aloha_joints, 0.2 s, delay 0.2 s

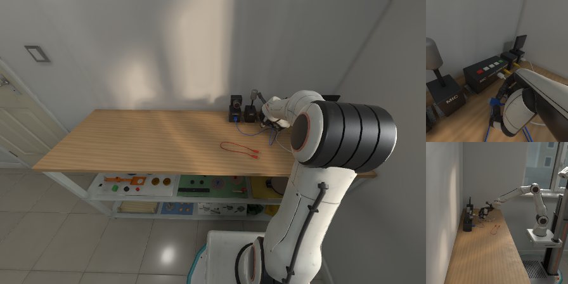R joints 10 16 105 -53 29 94, 733 -149 56, 39 19 -90, 42 -91 -1, 4, tips 24 49 154, 26 86 156, 9 64 89, -14 61 79, -31 59 72. Torso joints 365. Base. Camera 23 159 614, 71 2 -71, 3 -100 0
[0.166, 0.279, 1.840, -0.919, 0.499, 1.634, 0.03, 0.024, 0.049, 0.154, 0.026, 0.086, 0.156, 0.009, 0.064, 0.089, -0.014, 0.061, 0.079, -0.031, 0.059, 0.072, 0.365, 0.000, 0.000, 0.000]

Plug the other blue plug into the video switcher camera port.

[0.153, 0.477, 1.586, -1.131, 0.864, 1.864, 0.00, 0.026, 0.069, 0.144, 0.029, 0.066, 0.145, 0.009, 0.063, 0.089, -0.014, 0.060, 0.079, -0.030, 0.059, 0.072, 0.365, 0.000, 0.000, 0.000]
